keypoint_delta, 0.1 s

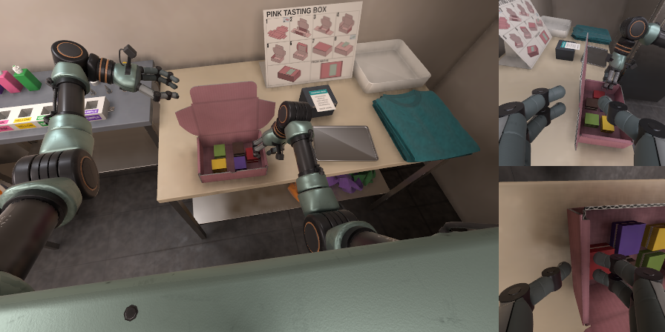R 54 686 441, -29 95 10, -95 -28 -16, 26, tips 0 -22 145, 12 22 146, -12 21 146. L -222 462 516, 87 47 14, 21 -8 -97, 39, tips 0 29 146, 12 -28 147, -12 -27 147. Base. Camera 747, 0 87 49, 100 0 0

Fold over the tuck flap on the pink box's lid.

R500499500496500499505502500t500503500i500497500m500498500 L500500500502499495500500504t500500500i500500500m500500500 B500500500
